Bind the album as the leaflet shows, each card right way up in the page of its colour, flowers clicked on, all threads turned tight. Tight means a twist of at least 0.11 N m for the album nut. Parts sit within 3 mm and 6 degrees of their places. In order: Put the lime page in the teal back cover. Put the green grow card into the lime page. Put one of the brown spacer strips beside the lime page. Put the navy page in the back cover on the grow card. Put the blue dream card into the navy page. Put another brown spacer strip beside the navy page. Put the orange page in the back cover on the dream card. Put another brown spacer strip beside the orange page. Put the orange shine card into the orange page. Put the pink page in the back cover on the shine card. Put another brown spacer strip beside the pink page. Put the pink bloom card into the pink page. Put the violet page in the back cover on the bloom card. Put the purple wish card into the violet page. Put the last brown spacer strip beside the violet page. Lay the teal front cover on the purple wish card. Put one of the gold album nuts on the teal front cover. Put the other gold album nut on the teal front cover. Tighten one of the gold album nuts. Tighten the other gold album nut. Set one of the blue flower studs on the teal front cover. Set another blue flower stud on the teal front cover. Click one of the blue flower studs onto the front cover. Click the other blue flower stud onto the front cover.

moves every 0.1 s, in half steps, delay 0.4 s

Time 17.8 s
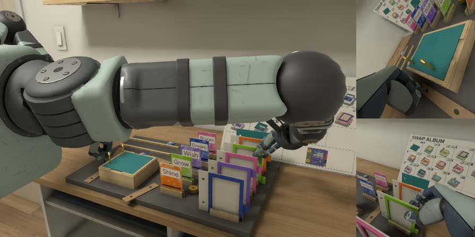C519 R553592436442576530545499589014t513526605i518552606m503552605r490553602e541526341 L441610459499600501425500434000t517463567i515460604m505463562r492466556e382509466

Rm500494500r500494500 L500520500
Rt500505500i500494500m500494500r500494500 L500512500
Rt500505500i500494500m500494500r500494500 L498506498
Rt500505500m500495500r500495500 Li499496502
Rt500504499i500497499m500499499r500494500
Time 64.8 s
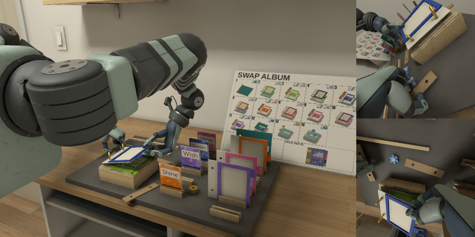C519 R475597455411523461525597501000t513532604i517542605m504543604r490541602e506524412 L444614483500600500402500518009t515477591i515447592m506463555r492466549e374516469

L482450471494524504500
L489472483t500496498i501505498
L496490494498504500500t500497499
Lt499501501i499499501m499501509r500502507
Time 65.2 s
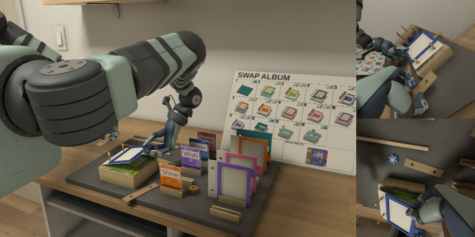C519 R475596455411525461527596501000t513532604i517542605m504543604r490541602e505523412 L440598475498600496407500536010t515477591i515447592m506462554r492465548e370503465

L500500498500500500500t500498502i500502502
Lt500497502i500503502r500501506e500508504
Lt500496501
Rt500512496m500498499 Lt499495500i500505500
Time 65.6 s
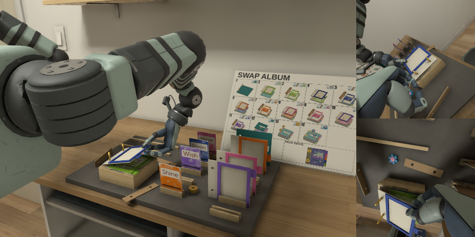C519 R475597455411525461527596501000t513532604i517542606m504543604r490541602e505523412 L437591472497600494411500546003t515473589i516452590m506462554r492465548e368499463

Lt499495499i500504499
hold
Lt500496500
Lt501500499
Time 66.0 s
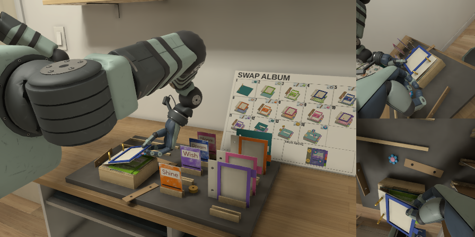C519 R475597455411525461527596501000t513532604i517543606m504543604r490541602e505523412 L437591472496600493411500546000t515470591i516454592m505464562r492466555e368499463

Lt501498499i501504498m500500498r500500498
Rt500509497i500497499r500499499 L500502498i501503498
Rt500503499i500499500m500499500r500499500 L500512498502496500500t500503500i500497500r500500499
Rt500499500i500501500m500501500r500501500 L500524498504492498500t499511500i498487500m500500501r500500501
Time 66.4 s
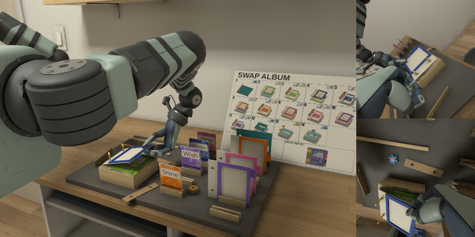C519 R475597455411525461527596501000t513532604i517543606m504543604r490541602e505523412 L437591472496600493411500546000t514466591i516457592m505464563r492466555e368499463

L502528496504490498500t499515501i497482500
Rt500499500m500501500r500502500 L502530496504490498500t500513501i498485500
Ri500503501m500502500 L502532498504488498500t500508500r500500501
Rt500498499i500506501m500504500r500504500 L500536498504488498500
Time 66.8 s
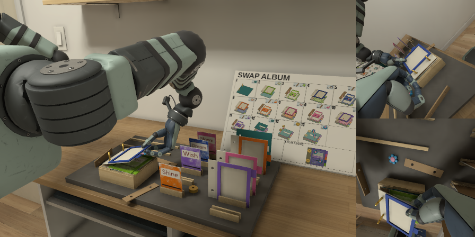C519 R475597455411525461527596501000t513532604i518543606m504543604r489541602e505523412 L437593472497600494410500544000t514468590i516456592m505463561r492466554e368500463

Rt500494500i500512500m500507501r500508500 L502536498506488498500
Rt500495500i500512500r500509500 L502534498506488498500
Rt500498500i500506499m500504501 L500528496
R500498498t500501500 L500524496502496500500
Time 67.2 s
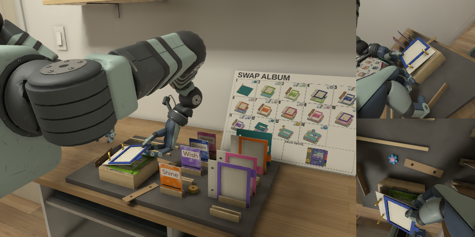C519 R475597455411525461527596501002t513529605i517543606m504544604r489543602e505523412 L438600472499600497407500536019t514482591i514439592m505464562r492466555e368504465

R506494500i500499499m500501500 L500522498
R516490503 L500522498500498500500
R527490508 L500520498
R535490511502500500500 L502518498
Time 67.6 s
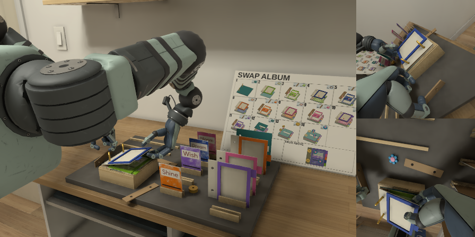C519 R475597455411525461527596501014t513525604i517554606m504551605r490552602e505523412 L438607472499600500405499530020t514483591i514438592m505464562r492466556e369508466

R535472511506498496500 L504514498
R533456509515496493500 L508508495
R530456502523494490500 L511502493
R528464496529494486500 L508498495
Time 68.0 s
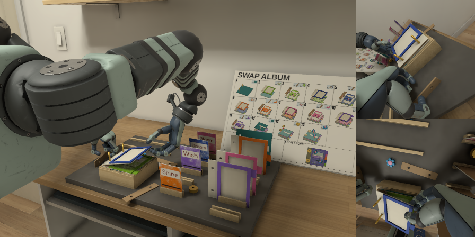C519 R479595457411525461527596501013t513526604i517553605m504552605r489552602e504523413 L438613472499600500404499529020t514483591i514438592m505464562r492466556e370511467

R524468496531494486500
R524468496531492484500
R526472498531492484500 L492496501
R528480498531492484500 L486494501
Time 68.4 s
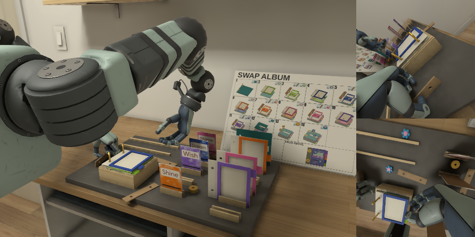C519 R487587459414536462532593515013t513526604i517553605m504552605r489552602e506516411 L440614471499600500404499529020t514483591i514438592m505464562r492466556e372513468

R530490496533492485500
R532498496533492487500
R534502497531494486500
R534504497531494484500
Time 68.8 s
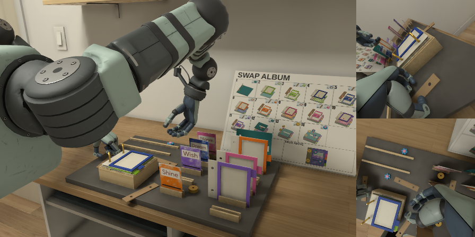C519 R493582459422553469541583538013t513526604i517553605m504552605r489552602e515507401 L439614472499600500404499529020t514483591i514438592m505464562r492466556e372513468

R534506497531492484500
R534504497531492484500e531514460
R532504496531492486500e531518458
R532506496531494486500
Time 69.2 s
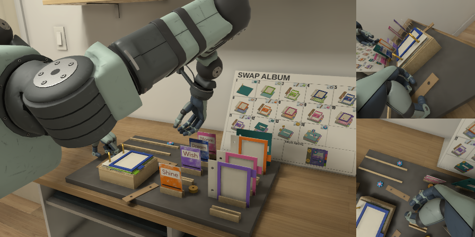C519 R501582460430569480547566559013t513526604i517553605m504552605r489552602e523504390 L439614472499600500404499529020t514483591i514438592m505464562r492466556e371513468

R534506497531494484500
R534506497531492484500
R534506497531492484500
R532508496531494486500
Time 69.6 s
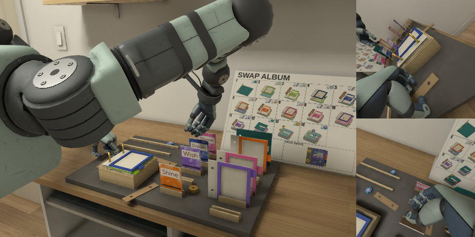C519 R509584460439579493549544575013t513526604i517553605m504552605r489552602e530506380 L439614472499600500404499529020t514483591i514438592m505464562r492466556e371513468

R526510498531494486500
R518512497529492486500
R506514498523494488500
R496514500517496491500
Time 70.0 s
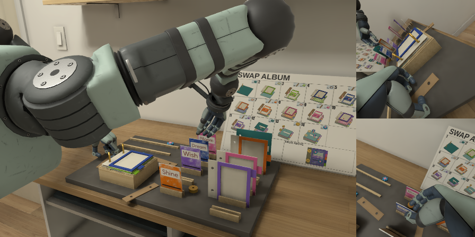C519 R517586460449586510549518585013t513526604i517553605m504552605r489552602e535509370 L439614471499600500404499529020t514483591i514438592m505464562r492466556e371513468

R496506502510498497500
hold
R498498498
hold
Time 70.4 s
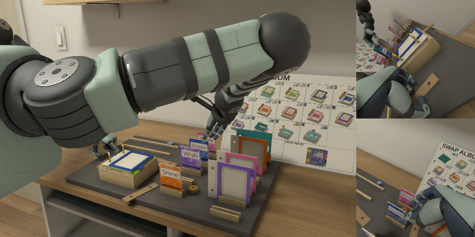C519 R521589460457587525545497589013t513526604i517553605m504552605r489552602e539515363 L439614471499600500404499529020t514483591i514438592m505464562r492466556e371513468

hold
L498498500
R496498500
R496498502
L496500500
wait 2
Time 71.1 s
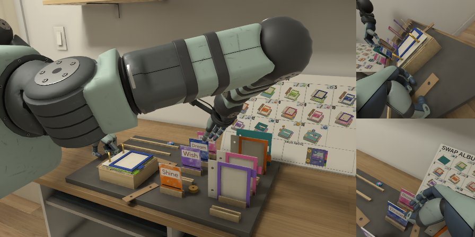C519 R521589461457586527545494589013t513526604i517553605m504552605r489552602e539517362 L439614472499600500404499529020t514483591i514438592m505464562r492466556e371513468

R496500498 L500494498502500498500
R492508499502500498500 L500470498504502498500
R486518503504500496500 L500442494506504496500e483464489
R484524505 L508428475508506497500e481454484
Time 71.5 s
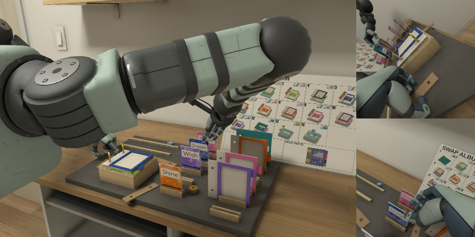C519 R521589461457586527545494589013t513526604i517553605m504552605r489552602e539517363 L439614472499600500404499529020t514483591i514438592m505464562r492466556e371513468

R486522505 L518430453510508497500e493450481
R492514503 L529452432510508495500
R496504500 L537472417510508495500
L539482413508506497500
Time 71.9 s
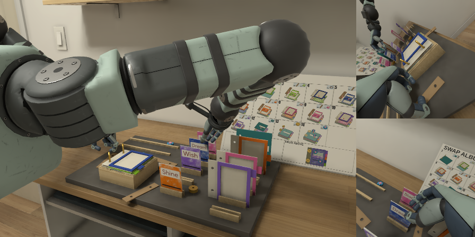C519 R519592462458586529544492589013t513526604i517553605m504552605r489552602e539518364 L439605471501600504405500531020t514483591i514438592m505464562r492466556e369508466

L539486411508506497500
L539486411510508497500
L537490413510508495500
L532514426508508495500
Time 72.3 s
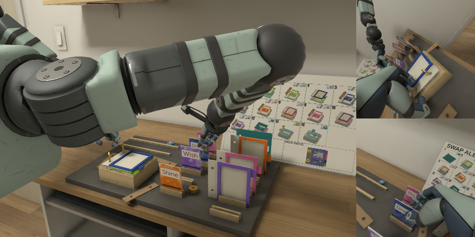C519 R517595463459586529544492589013t513526604i517553605m504552605r489552602e539519366 L446596456505599512407500537020t514483591i514438592m505464562r492466556e370499463

L522540446508508495500
L514550475508506497500
L504548498506504496500
L500530506
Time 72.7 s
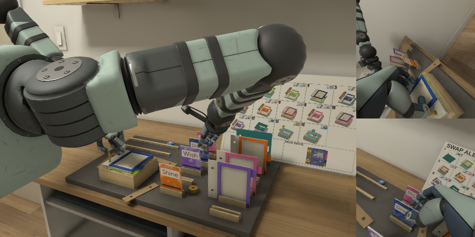C519 R517595462459586529545492589013t513526604i517553605m504552605r489552602e539519366 L455594437509598519409500542020t514483591i514438592m505464562r492466556e383495460

hold
hold
hold
Rt500501500m500499500r500498500 L500504504502500500500
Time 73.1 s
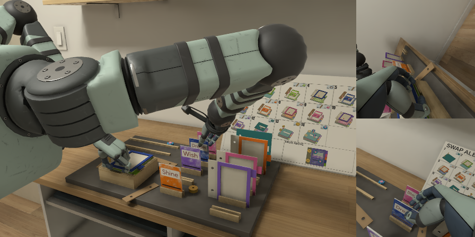C519 R518595463459586529545492589013t513526604i517553605m504552605r489552602e539519366 L458605433512597523411500545020t514483591i514438592m505464562r492466556e394503461

Rt500505500i500496500m500496500r500495500 L501508512
Rr500495500 L501506512
Rt500505500i500496500m500496500r500494500 L501502508
Rt500504500i500496500m500496500r500494500
